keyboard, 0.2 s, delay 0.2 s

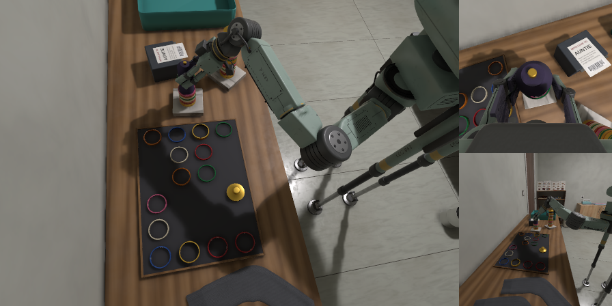R -74 676 581, -65 76 6, 15 5 99, 59. Base. Camera 841, 9 91 41, 100 -9 0

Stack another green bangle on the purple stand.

> f11 x4
